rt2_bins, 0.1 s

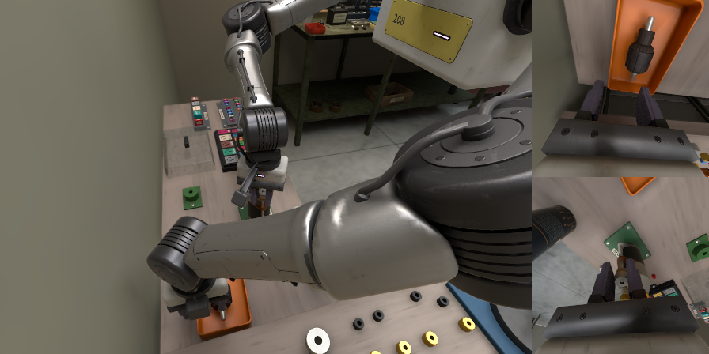R 435 95 165, 0 0 -100, 89 -45 0, 21. L 589 265 101, 0 0 -100, -100 4 0, 50. Base. Camera 542 468 591, -21 -69 -69, -96 27 3

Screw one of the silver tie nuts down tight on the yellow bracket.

0 129 127 128 127 127 88 255 128 128 128 128 128 128 118 128 128 128
